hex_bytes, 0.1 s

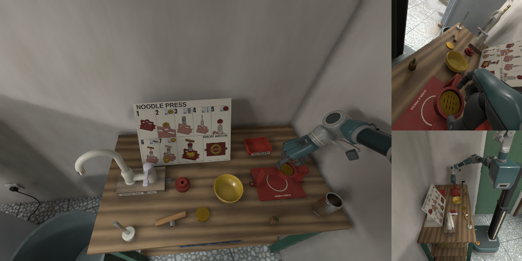R 357 603 349, 0 100 -6, -99 0 -13, 40, tips 11 9 119, 15 84 121, 7 45 63, -10 43 56, -22 42 51. Base. Camera 1543, 0 75 66, 100 0 0

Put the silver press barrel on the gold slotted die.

80480476D8008008009088137F77FE7FF8107F880080082680080D81A80D7F3833800800800
